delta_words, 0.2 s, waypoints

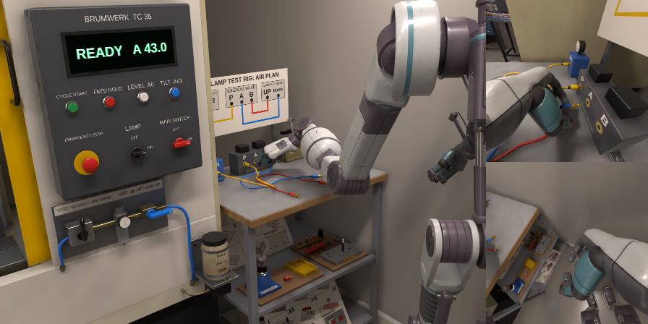R 610 555 1495, -76 66 1, 47 54 70, 15, tips 24 33 133, 26 83 135, 8 55 93. L 58 606 1901, -41 80 44, 76 3 65, 0, tips 25 -42 133, 28 -68 136, 8 -56 78. Base. Camera 645, -2 29 96, 100 5 0

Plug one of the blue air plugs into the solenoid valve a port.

R right 0 tipaway 0 open 1t500500500i500500501m500500500 L left 9 up 1 away 6 cw 1 close 1t502491496i502509495m500500500 B500500500
